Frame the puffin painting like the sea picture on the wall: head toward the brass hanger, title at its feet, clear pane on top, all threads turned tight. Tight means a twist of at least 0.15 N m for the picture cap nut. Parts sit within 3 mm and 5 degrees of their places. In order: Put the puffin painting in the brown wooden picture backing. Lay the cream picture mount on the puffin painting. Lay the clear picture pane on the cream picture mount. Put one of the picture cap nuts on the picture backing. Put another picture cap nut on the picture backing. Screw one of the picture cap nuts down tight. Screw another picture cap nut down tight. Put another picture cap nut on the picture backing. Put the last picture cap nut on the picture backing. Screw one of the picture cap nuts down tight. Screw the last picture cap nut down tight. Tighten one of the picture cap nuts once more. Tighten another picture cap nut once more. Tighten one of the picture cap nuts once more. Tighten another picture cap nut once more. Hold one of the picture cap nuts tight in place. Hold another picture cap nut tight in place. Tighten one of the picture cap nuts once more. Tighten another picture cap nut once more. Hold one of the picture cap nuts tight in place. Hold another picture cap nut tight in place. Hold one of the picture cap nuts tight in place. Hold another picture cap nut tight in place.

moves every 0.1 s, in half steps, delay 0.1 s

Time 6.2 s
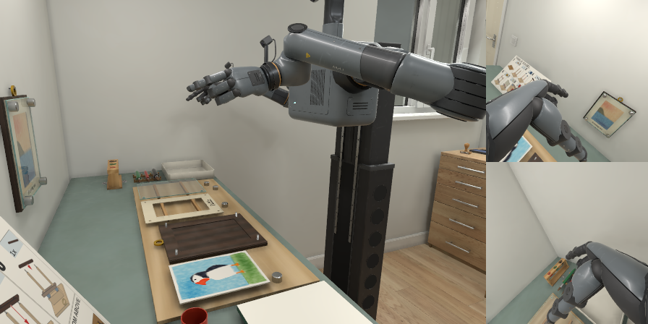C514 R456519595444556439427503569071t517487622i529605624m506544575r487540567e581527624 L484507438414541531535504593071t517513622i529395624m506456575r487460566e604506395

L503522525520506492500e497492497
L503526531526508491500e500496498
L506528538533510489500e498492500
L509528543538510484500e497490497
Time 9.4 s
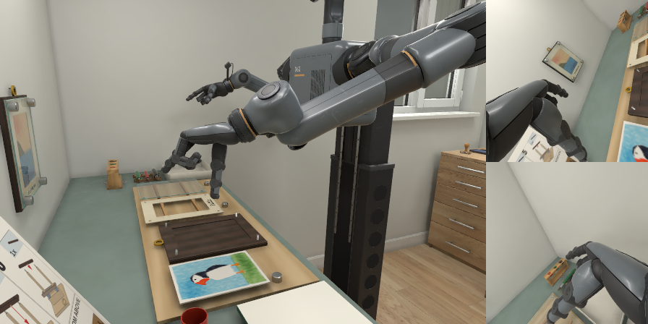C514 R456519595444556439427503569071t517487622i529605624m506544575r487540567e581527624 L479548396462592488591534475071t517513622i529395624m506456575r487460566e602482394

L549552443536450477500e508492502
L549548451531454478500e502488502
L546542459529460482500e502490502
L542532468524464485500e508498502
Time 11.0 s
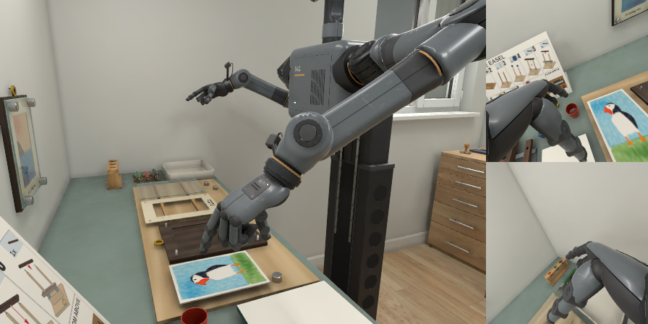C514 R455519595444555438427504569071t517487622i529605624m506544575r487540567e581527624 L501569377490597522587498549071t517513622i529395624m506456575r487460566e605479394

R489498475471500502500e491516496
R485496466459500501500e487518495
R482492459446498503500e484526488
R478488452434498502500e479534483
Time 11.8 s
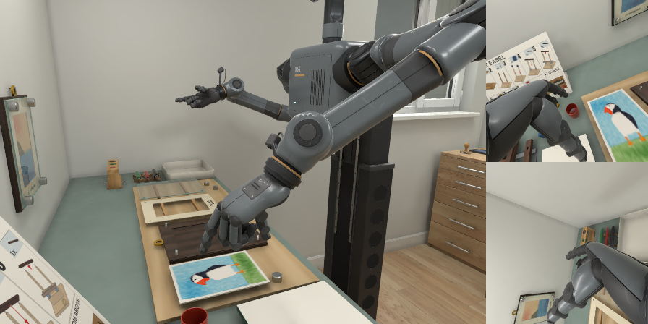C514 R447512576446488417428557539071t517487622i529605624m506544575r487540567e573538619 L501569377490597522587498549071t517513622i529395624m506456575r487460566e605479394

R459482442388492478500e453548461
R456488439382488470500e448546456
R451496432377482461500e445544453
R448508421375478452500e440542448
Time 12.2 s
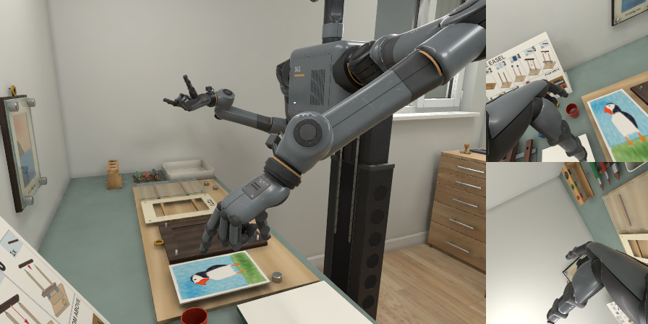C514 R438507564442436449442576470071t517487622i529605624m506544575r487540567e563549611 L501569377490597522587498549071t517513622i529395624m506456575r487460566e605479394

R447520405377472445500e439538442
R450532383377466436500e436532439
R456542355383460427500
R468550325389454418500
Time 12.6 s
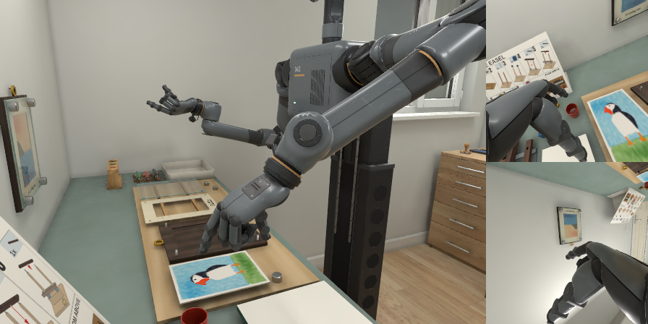C514 R425512542418443496485529406071t517487622i529605624m506544575r487540567e549558597 L501569377490597522587498549071t517513622i529395624m506456575r487460566e605479394

R491552297396450412500
R518552277408446406500
R533546282421452401500
R541540302436462398500
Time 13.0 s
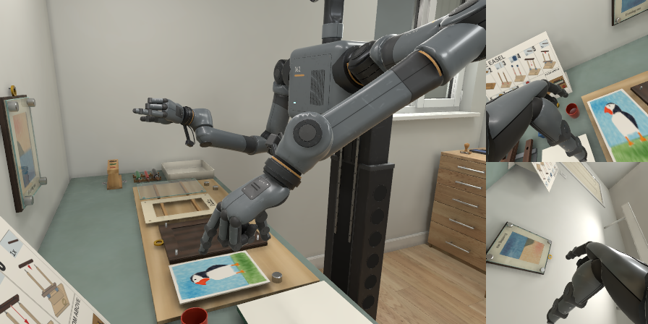C514 R424526496402503482514453413071t517487622i529605624m506544575r487540567e534562580 L501569377490597522587498549071t517513622i529395624m506456575r487460566e605479394

R551538323450470399500e423480450
R564538338461476399500e422472454
R574540357472484404500e430470454
R585542371483490410500e436466453
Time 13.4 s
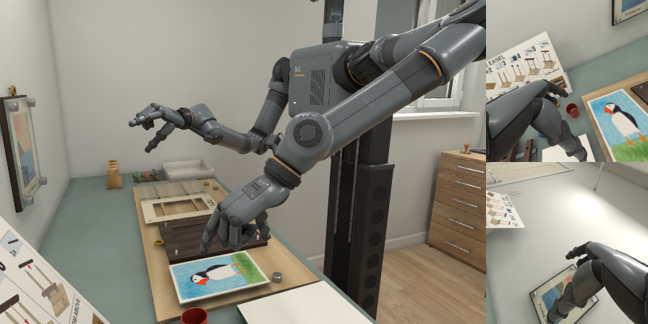C514 R437537456434558453479425437071t517487622i529605624m506544575r487540567e519558567 L501569377490597522587498549071t517513622i529395624m506456575r487460566e605479394

R589546391492498416500e440464454
R589548413501504422500e447462454
R584550432507510430500e453460455
R577548449513516439500e458458456
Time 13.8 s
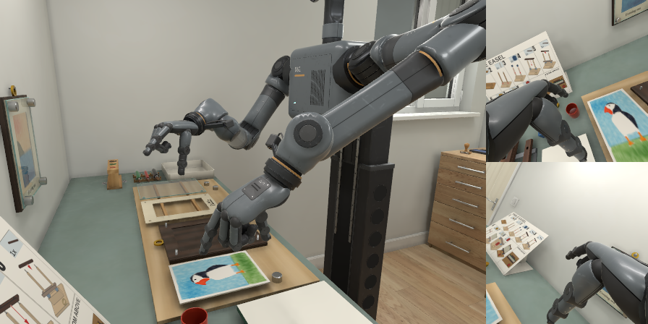C514 R456547435473582449442444440071t517487622i529605624m506544575r487540567e507550556 L501569377490597522587498549071t517513622i529395624m506456575r487460566e605479394

R567548465517522449500e462458459
R556546479517524459500e467460462
R545542491519526467500e474464468
R535538499520528476500e478466469
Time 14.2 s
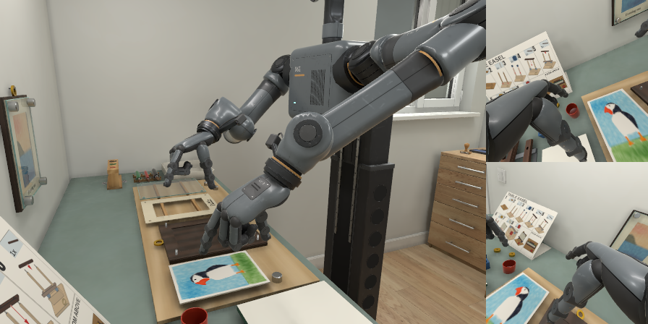C514 R473560427503593462415482450071t517487622i529605624m506544575r487540567e498542547 L501569377490597522587498549071t517513622i529395624m506456575r487460566e605479394

R525532506516526481500e481468473
R518526510515524487500e484472478
R512520511514522493500e488476481
R508514510511518494500e491480484
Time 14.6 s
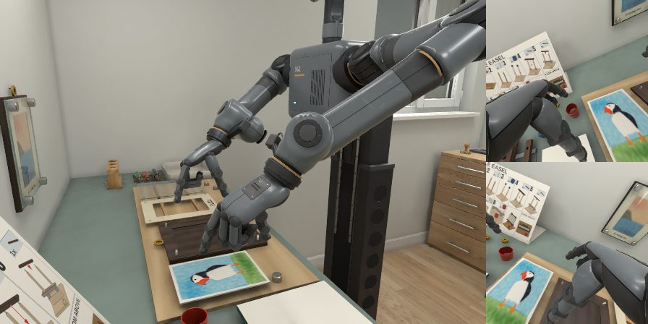C514 R479567429508596473406499467071t517487622i529605624m506544575r487540567e494535541 L501569377490597522587498549071t517513622i529395624m506456575r487460566e605479394

R504510509507514495500e492484488
R503508507504510499500e495490493
R499504504
hold
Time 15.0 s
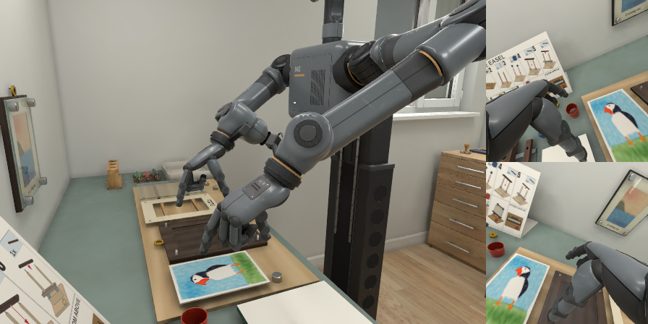C514 R479569431508597477403502476071t517487622i529605624m506544575r487540567e493531538 L501569377490597522587498549071t517513622i529395624m506456575r487460566e605479394

hold
R503512497t500502500i500496501 L499514506t500498500i499504501
R506530491t500507502i499488502 L496530509t500493502i499512502
R508550483502500498500t500512502i499484501 L495550515t500488502i498516501
R509566477t500514501i499487500 L491566521t500486501i499513500
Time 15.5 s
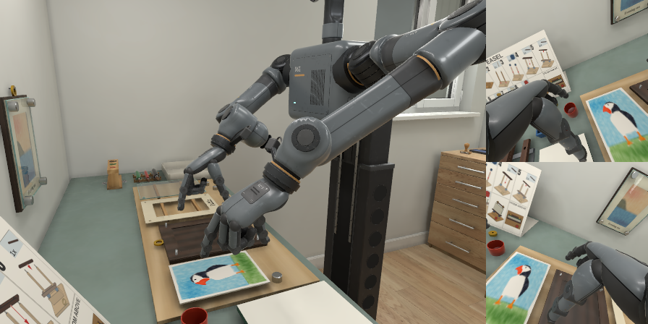C514 R480571430508597477403502476069t517488622i529603624m506544575r487540567e494532538 L500571378490597522587498549069t517512622i529397624m506456575r487460566e604481394

R511576476i499490500 L491580525i499510499
R511578478e526510477 L493580523i500505500
R507562485t500504499 L496562518t500496498
R503542495t500499500i500498500m500500499r500500499 L498544508500500500500t500501500i500502501m500500499
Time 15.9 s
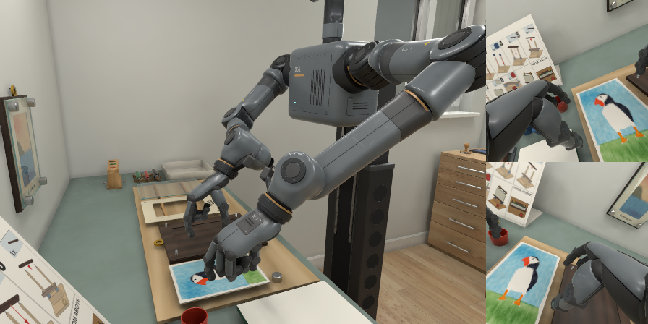C514 R482589425509597478403503476044t517503624i527585625m506544575r487540567e500535532 L498589383490597522587497549044t517497624i527415625m506456575r487460566e600494393

R502528500t500499500 L500528502t500501500i500502500r500500499
R502518502t500504500i500501500 L500518502t500499500i500501500r500500501
R500510500t500504500i500501500 L500510500t500497500r500500499
R500506500m500500501 L500506500m500500499
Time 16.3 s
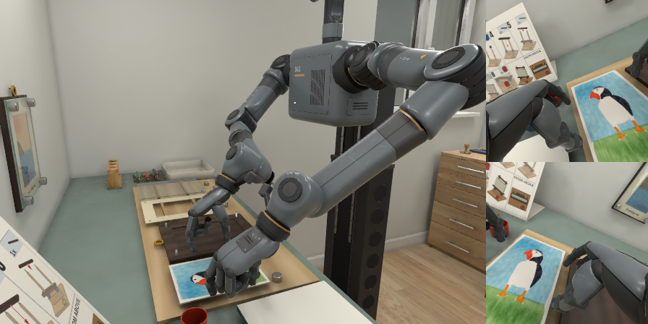C514 R482596424508597478403503476043t517504624i527583625m506544574r487540566e502536531 L498596384490597522587497549043t517496623i527417625m506456574r487460566e599500393

Rt500499500i500499500m500499500 L500502500t500498500
Rm500500499
Rt499500500i500500499m500500501 Lt500501500m500500501r500500501
Ri500499500m500501500 Lt499500500
Rm500500499r500500499 Lt500498500i500499500
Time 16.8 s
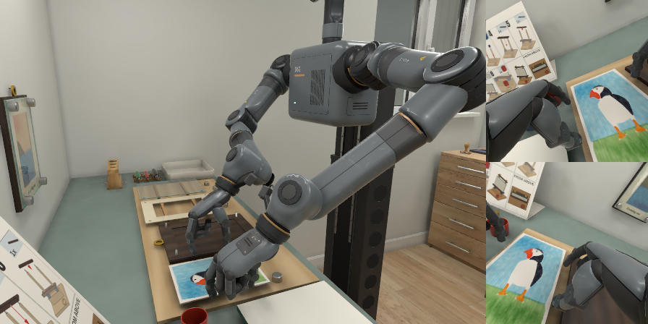C514 R482597424508597478403503476041t517506624i527583625m506544574r487540566e503536531 L498597384490597522587497549040t517494623i527417625m506456574r487460566e599501393

Rt500502500i500501500m500499500r500500501
Rt501499500i500499500m500499500r500501500 Lt500498500
R500500500m500500499r500500499
Rt500499500i500499500
R495502503500500502500r500500499 L495502503500502502500
R489504504499500504500 L492504507
R491510502 L495508505
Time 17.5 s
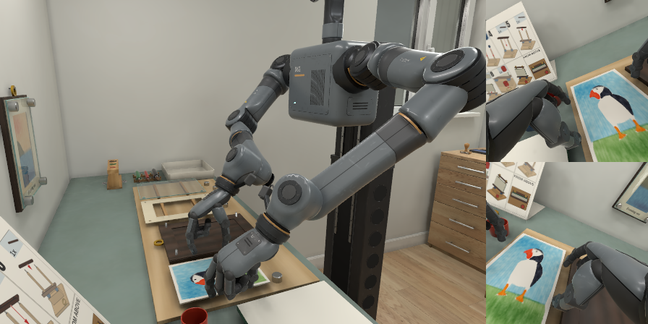C514 R482597424508597478403502476040t517506624i527582625m506544573r487540565e502537531 L498597384490597522587498549039t517492623i527416625m506456575r487460566e599501393

R498514502t500499500i500501500m500500502r500500502 L498510502
R502516500t500499500m500500501r500500501 L500512500
R500518500t501500500 L500514500
R500516500t500501500m500500499r500500499 L500512500
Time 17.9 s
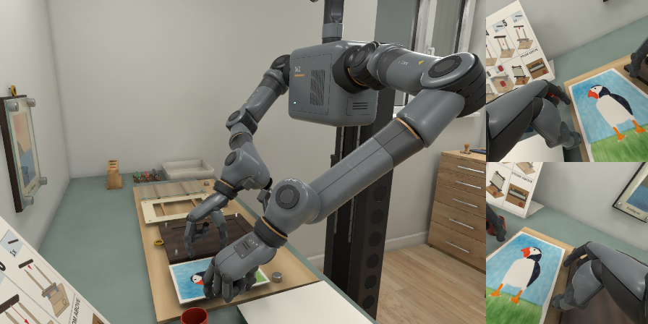C514 R481600425507597477403501476041t517506624i527583625m506544574r487540566e503537531 L497599384490597522587498548039t517492623i527416625m506456575r487460566e598503394

R500512502t500501500 L500510500
R500506502m500500499r500500499
R502502500 L502502502
hold
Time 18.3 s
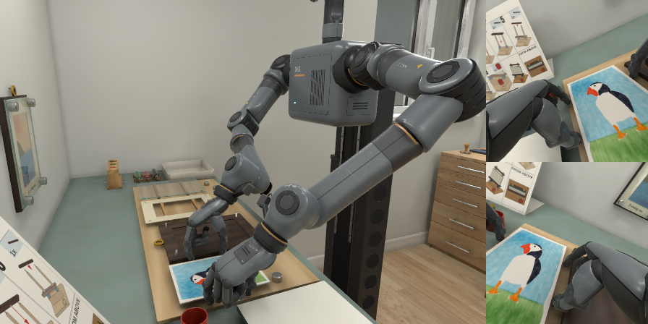C514 R481602425507597477403501476040t517506624i527583625m506544573r487540565e504538531 L497601384490597522587498548039t517492623i527416625m506456575r487460566e598505394

hold
R501500496e495492495 L497498503
R502500492e494486490 L496500507
R504500493e494488490 L496500507
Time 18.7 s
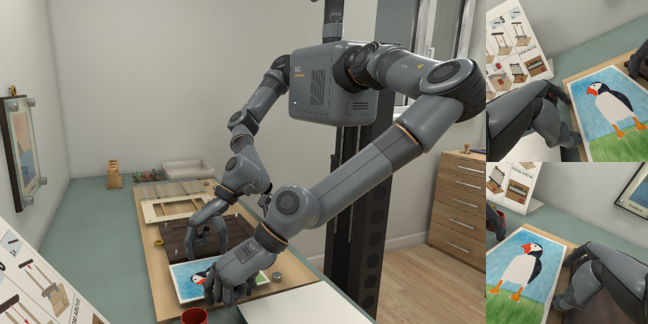C514 R481602424507597477403501476040t517506624i527583625m506544573r487540565e504537530 L497601385490597522587498548039t517492623i527416625m506456575r487460566e598505394

R503498495e496490491 L496500507502500502500
R503500497t501499500e499494494
Ri500499500e501496496
Lt502500500
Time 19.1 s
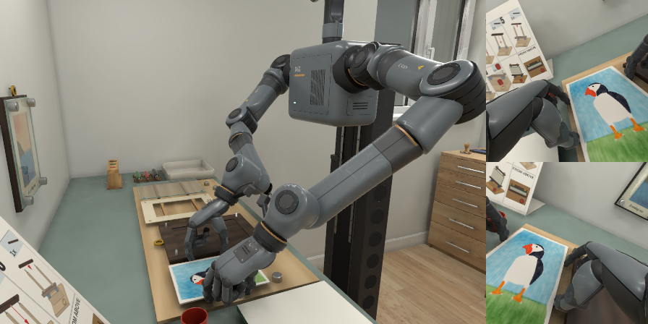C514 R481603423506597478403501477040t516507624i527583625m506544573r487540565e503535529 L497601385489597522587499549039t515492623i527416625m506456575r487460566e599506394

R503498497
Lt503500500
hold
L499498506
R505496497 L499496506
R505492497e490490498 L499494506t503500501
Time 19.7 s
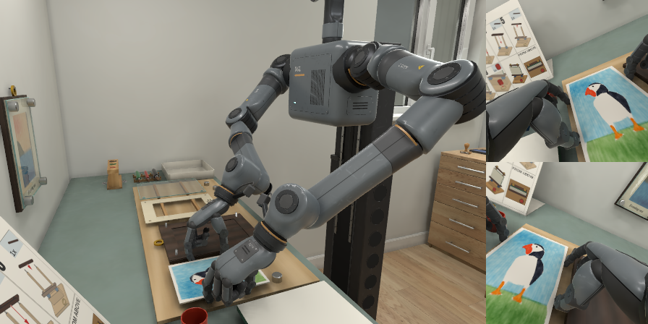C514 R481603423506597478403501477040t515506624i527583625m506544573r487540565e503535528 L497601385489597522587499549039t516491623i527416625m506456575r487460566e599506394

R503486497e484484497 L497488505
R503480497e484484499 L496482507i500499500
R504478501e487488505 L496478509t504499500
R503478507 L497478516t502501500i500501500
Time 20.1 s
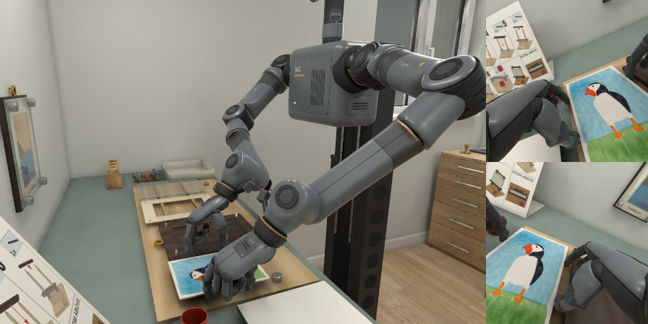C514 R481600423506597478403501477040t515506624i527583625m506544573r487540565e500532529 L497599385489597522587499549039t516492624i527416625m506456575r487460566e599504394

R500476516 L494476525t501501500m500500499r500500499
R498476526 L492478535
R495480542 L489482551
R492486556 L486488566e500504500
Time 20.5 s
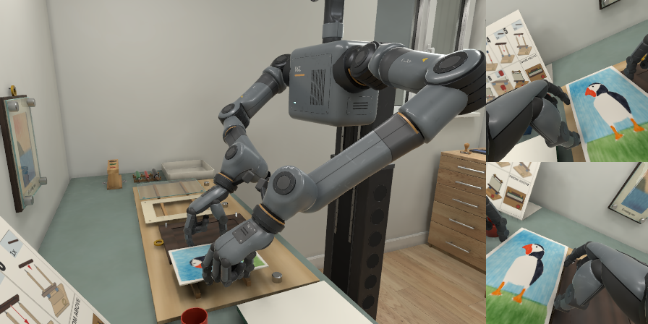C514 R480595429506597478403501477040t515506624i527583625m506544573r487540565e496532533 L496594390489597522587499549039t515492624i527417625m506456574r487460566e600501394

R489492567 L483492576
R489494571 L483494580
R488496573 L484498584
R488498575 L483500586
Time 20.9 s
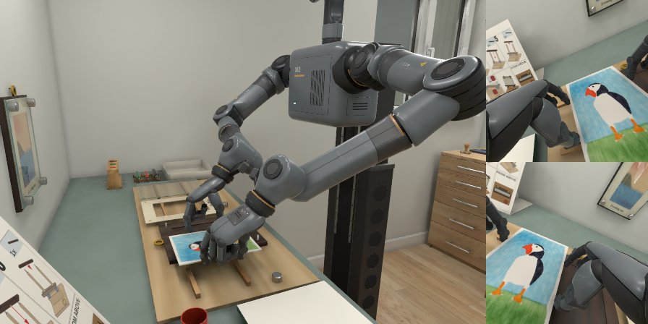C514 R477594444506597477403501477040t515506624i527583625m506544573r487540565e490534548 L493592406489597522587499549039t515492624i527417625m506456574r487460565e600504394

R488500575 L484500584
R488500573 L484500583
R489500567e493490568 L485500579
R491502561e495488560 L486502573
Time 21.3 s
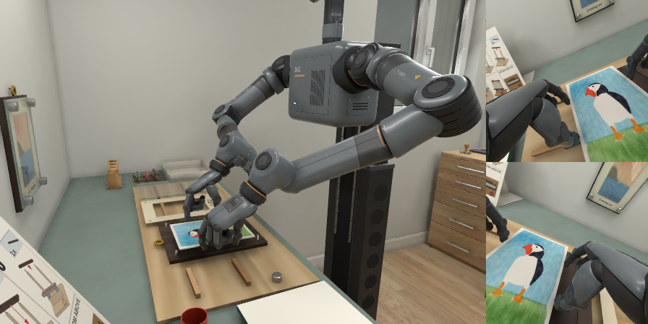C514 R474594461506597478403501477040t515506624i527582625m506544573r487540565e488534565 L490592423489597522587499549039t515492624i527417625m506456574r487460565e597512396

R493506552e499490551 L489506561
R496508538e502494539 L491508549
R499510524e503498523 L494510536
R499512512e503502513 L497512524
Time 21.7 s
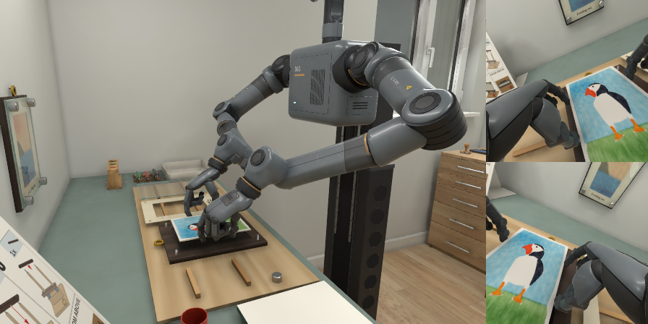C514 R472595472506597478403501477040t515506624i527582625m506544573r487540565e487532576 L488594434489597522587499549039t515492624i527417625m506456574r487460565e593518398

R501508504e503502507 L497512516
R502506502e501502504 L497508514
Re500502500 L500504510
R504500499498500500500 L500502508
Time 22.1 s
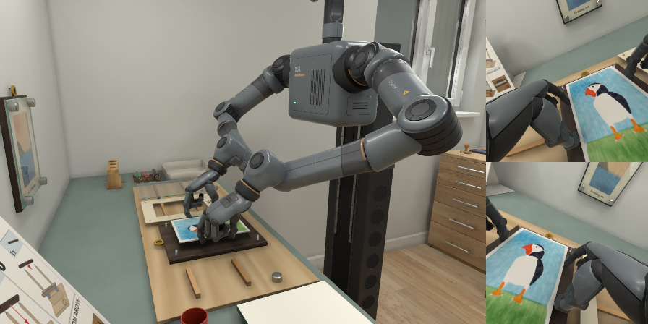C514 R472597474507597478403501477040t515506624i527582625m506544573r487540565e488532579 L487596435489597522587499549039t515492624i527417625m506456574r487460565e592521399

hold
hold
L499500506
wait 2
R503500495 L501500506500502498500
R505502495500500498500 L501502504
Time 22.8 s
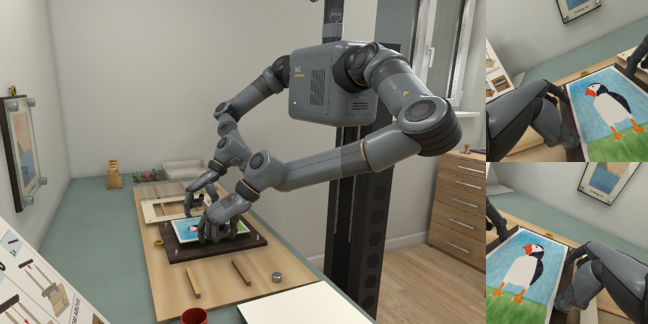C514 R472598474506597477403501477040t515506624i527582625m506544573r487540565e488532579 L487596436489597522587499549039t515492624i527417625m506456574r487460565e592522399

R505504495 L501504504
R503504495 L501506506
R503504495 L501506506
R503504497 L499506506
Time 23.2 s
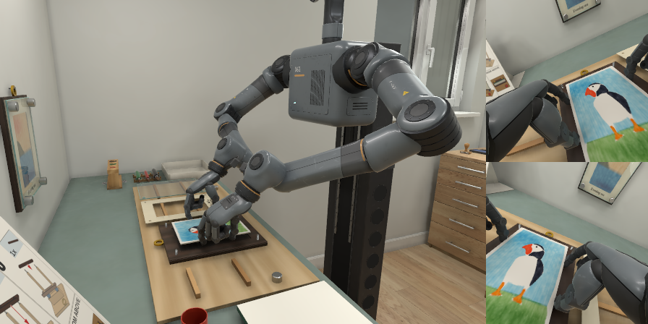C514 R472599474507597478403502477040t515506624i527582625m506544573r487540565e488533579 L488597435490597522587498549039t515492624i527417625m506456574r487460565e592522399

R503504497 L499506506
L501506506
R503500495
hold
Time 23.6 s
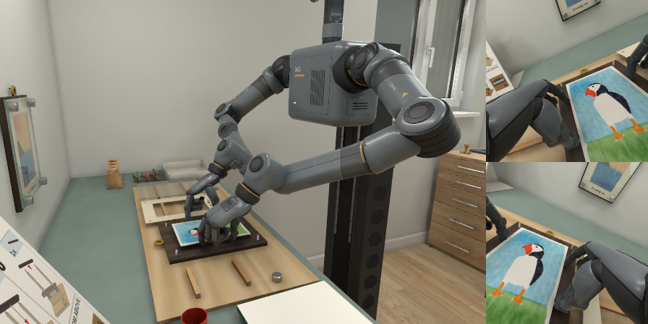C514 R472600474507597478403502477040t515506624i527582625m506544573r487540565e488533578 L488598435490597522587498548039t515492624i527417625m506456574r487460565e592522399

R502498498 L499500504
R500498502t502500500 L500500500m500500499
R499498506i500501500 L503500497i500499500
R498498508i500503500m500500501r500500501 L506500493t501502500i500497500m500500501r500500501
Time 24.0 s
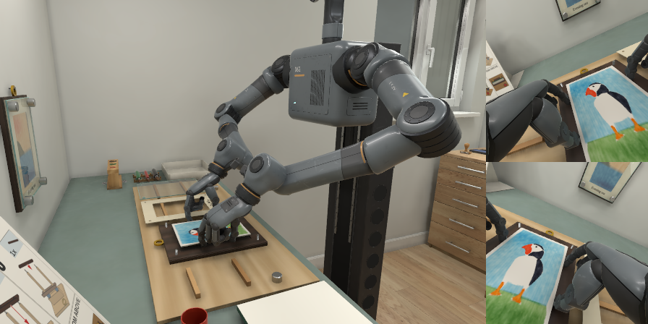C514 R472600474507597478403502477040t516506624i527582625m506544573r487540565e488533579 L488599435490597522588498548039t516492624i527417625m506456573r487460565e592522399

R496496507t501499500i501505500m500500502 L504496493i500496500
R497494505 L501492494t500502500m500500502
R499488504r500500501 L500488498e497484493
R500484502 L500486500e497484493
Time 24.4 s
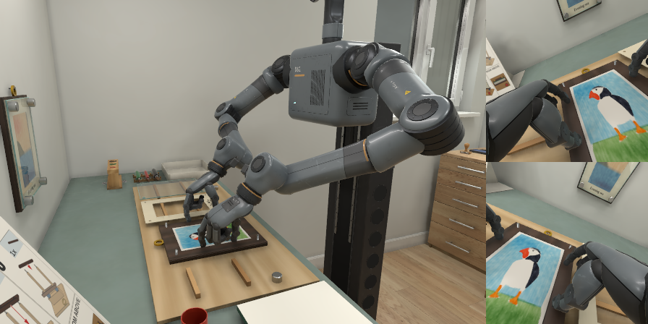C514 R472599475507597478403502477043t517505624i527587625m506544575r487540566e488533580 L489598434490597523588498548042t517494624i527414625m506456574r487460566e593521399

R500488500 L500488500
R500494500
L500496500
L500498500
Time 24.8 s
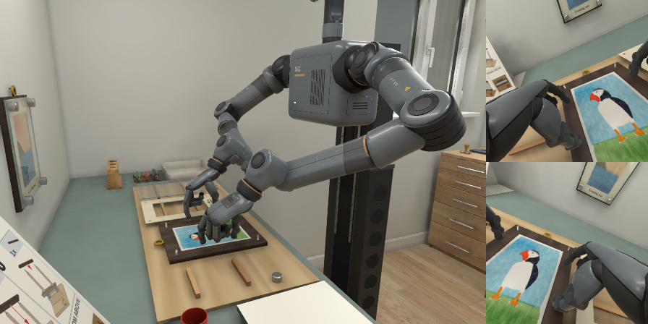C514 R472597476507597478403502477044t517505624i527587625m506544575r487540567e488532581 L489596434490597523588498548043t517494624i527413625m506456575r487460566e593519398

hold
hold
R494488509i500499500 L494490509t500497500i500503500
R487478522t500501500i500498500m500500499r500500499 L487480520t500501500i500501500m500500499
R473478547i500497500m500500499r500499500e492468545 L475480540t500500499i500502500m500501500
